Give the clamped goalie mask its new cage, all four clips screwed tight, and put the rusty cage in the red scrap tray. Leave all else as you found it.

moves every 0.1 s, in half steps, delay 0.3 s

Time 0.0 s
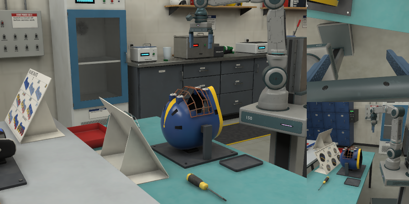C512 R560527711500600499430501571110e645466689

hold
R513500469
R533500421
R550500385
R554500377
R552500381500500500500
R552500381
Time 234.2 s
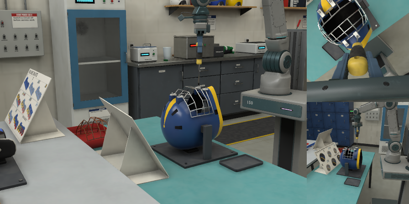C512 R551527653500600500535500594031e634447675

R500508500500616500500
R500508500500616500500
R502508499500616500500
R500508497502616499500e500502487
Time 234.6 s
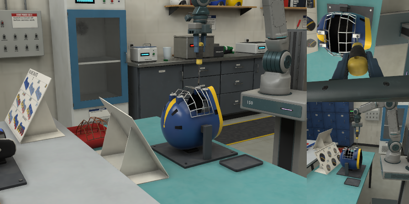C512 R551527653500600500593500536031e635447674

R499508498502616499500e498502486
R499508498502616499500e498502488
R500510500500616500500e498500491
R500508500500608500500
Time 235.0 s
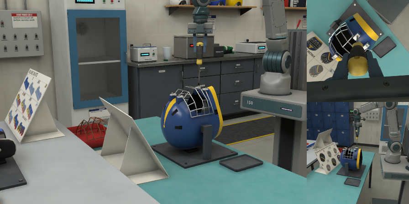C512 R551527653500600500593500464031e635447673

R500500500502568499500
R500492500502520499500
R501490502502458499500
R503492503500410500500
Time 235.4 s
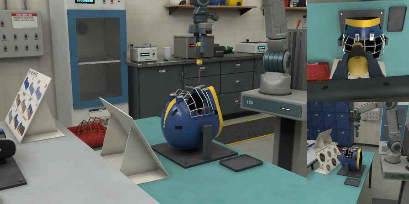C512 R551527653500600500548500412031e635447672

R501498502500388500500
R498500501500384500500
R498500501500384500500
R498500501500384500500
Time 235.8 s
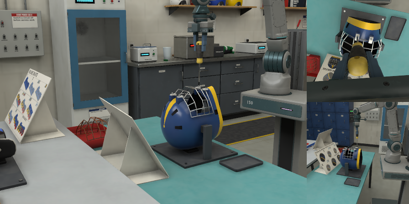C512 R551526653500600500585500448031e636447673

R500500503500384500500
R500500503502384499500
R498498501502384499500
R497498500500384500500
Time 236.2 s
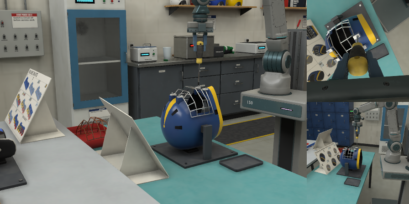C512 R551526653500600500591500540031e635447674

R500500500500384500500
R500500500500384500500
R497500500500384500500
R497500500500384500500
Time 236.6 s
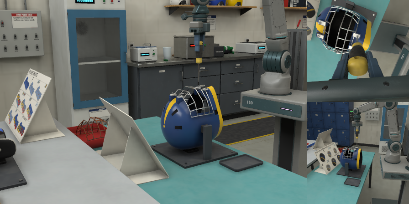C512 R551526654500600500540500592031e635447674

R499500498502382499500
R500498500503382500500
R499500498501384502500
R500500500500384500500
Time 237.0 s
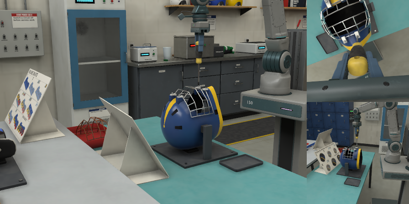C512 R550526653500600500456500590031e634447674

R500500497500384500500
R500500497500384500500
R502498499500384500500
R500498500500392500500
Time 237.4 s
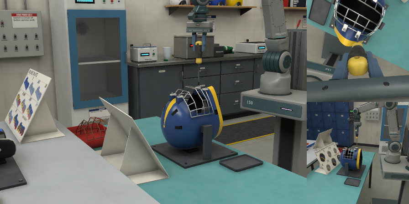C512 R550526653500600500401500516031e634447675

R500500500500430500500
hold
hold
R500498500500500500500
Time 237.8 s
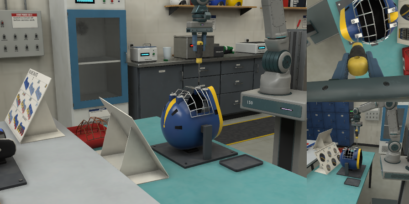C512 R550526653500600499410500456031e634447675

hold
R500500500
R500504503
R500510503
R500514500500508500500
